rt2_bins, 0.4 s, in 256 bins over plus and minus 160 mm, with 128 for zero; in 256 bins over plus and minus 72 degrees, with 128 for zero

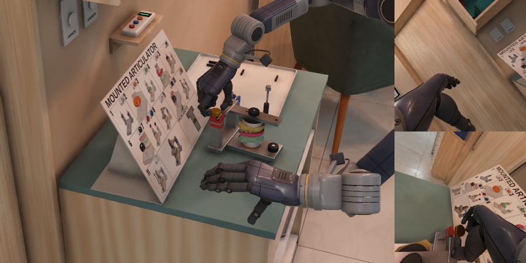R 542 -157 119, 0 -1 -100, 76 65 -1, 21, tips 17 22 107, 17 72 108, 6 44 74, -10 40 66, -22 39 60. L 532 386 278, 65 -17 -74, -72 19 -67, 96, tips 15 12 123, 21 -106 124, 4 -106 125, -13 -107 122, -28 -104 102. Base. Camera 618 1324 1054, -2 -83 -56, -100 0 3

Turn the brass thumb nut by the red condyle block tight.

0 128 128 128 128 128 187 199 128 128 128 128 128 128 128 128 128 128 128 128 128 128 128 128 128 128 128 128 128 0 128 128 128 128 128 128 128 128 128 128 128 128 128 128 128 128 128 128
